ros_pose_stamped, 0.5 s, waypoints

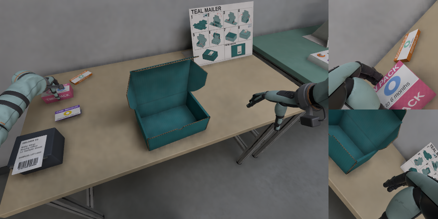R 430 -299 163, 0 0 -100, 90 43 0, 81, tips 13 -11 103, 18 89 104, 3 90 105. L 684 506 32, 19 9 -98, -90 -38 -21, 57, tips 13 -1 105, 18 -70 105, 4 -71 105. Base. Head 0 42. Camera 136 0 526, 66 0 -75, 0 -100 0
right_pose: {position: {x: 0.4297, y: -0.2994, z: 0.1627}, orientation: {x: 0.535, y: 0.845, z: -0.001, w: 0.001}}
right_gripper: {position: 0.0806}
right_thumb: {thumb_x: 0.0128, thumb_y: -0.0107, thumb_z: 0.1032}
right_index: {index_x: 0.0176, index_y: 0.0890, index_z: 0.1042}
right_middle: {middle_x: 0.0034, middle_y: 0.0899, middle_z: 0.1053}
left_pose: {position: {x: 0.6844, y: 0.5060, z: 0.0322}, orientation: {x: -0.828, y: 0.550, z: -0.057, w: 0.090}}
left_gripper: {position: 0.0568}
left_thumb: {thumb_x: 0.0127, thumb_y: -0.0008, thumb_z: 0.1050}
left_index: {index_x: 0.0176, index_y: -0.0698, index_z: 0.1054}
left_middle: {middle_x: 0.0038, middle_y: -0.0706, middle_z: 0.1054}
base: {forward: 0.0000, left: 0.0000, turn_left: 0.000}
head: {pan: -0.001, tilt: 0.734}

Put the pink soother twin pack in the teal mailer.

right_pose: {position: {x: 0.4298, y: -0.2992, z: 0.1628}, orientation: {x: 0.535, y: 0.845, z: 0.000, w: 0.001}}
right_thumb: {thumb_x: 0.0132, thumb_y: -0.0107, thumb_z: 0.1030}
right_index: {index_x: 0.0182, index_y: 0.0893, index_z: 0.1044}
right_middle: {middle_x: 0.0039, middle_y: 0.0900, middle_z: 0.1051}
left_pose: {position: {x: 0.6846, y: 0.5066, z: 0.0549}, orientation: {x: -0.828, y: 0.550, z: -0.058, w: 0.090}}
left_gripper: {position: 0.0409}
left_thumb: {thumb_x: 0.0137, thumb_y: -0.0172, thumb_z: 0.1049}
left_index: {index_x: 0.0175, index_y: -0.0594, index_z: 0.1044}
left_middle: {middle_x: 0.0038, middle_y: -0.0636, middle_z: 0.1044}
base: {forward: 0.0000, left: 0.0002, turn_left: -0.001}
